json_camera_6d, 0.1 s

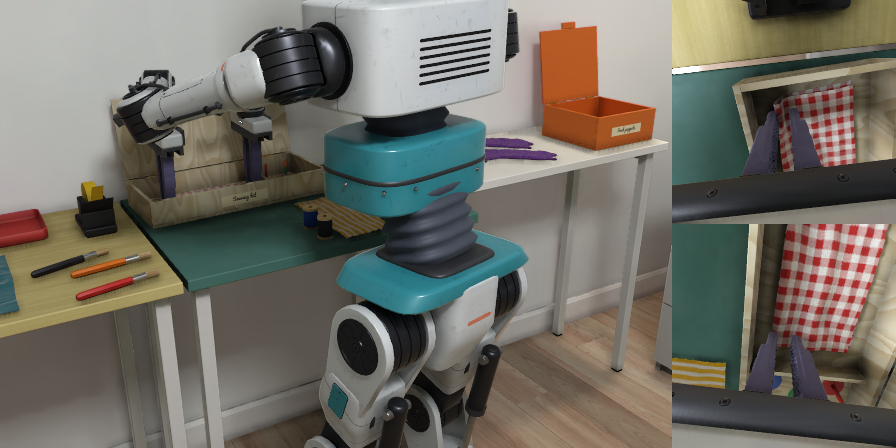R -196 -100 1729, 0 91 41, -52 -35 78, 18. L -376 -56 1628, -1 91 41, -51 -35 78, 16. Base. Camera 580, -2 -93 -36
{"right": {"position": [-0.196, -0.100, 1.729], "rotation": [-0.856, 0.210, -0.472, -0.516, -0.352, 0.781], "gripper": 0.018}, "left": {"position": [-0.376, -0.056, 1.628], "rotation": [-0.858, 0.207, -0.471, -0.514, -0.355, 0.781], "gripper": 0.016}, "base": [0.000, 0.000, 0.000]}

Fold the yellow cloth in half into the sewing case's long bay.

{"right": {"position": [-0.196, -0.137, 1.714], "rotation": [-0.856, 0.210, -0.472, -0.516, -0.350, 0.781], "gripper": 0.040}, "left": {"position": [-0.376, -0.093, 1.614], "rotation": [-0.857, 0.207, -0.471, -0.515, -0.353, 0.781], "gripper": 0.040}, "base": [0.000, 0.000, 0.000]}
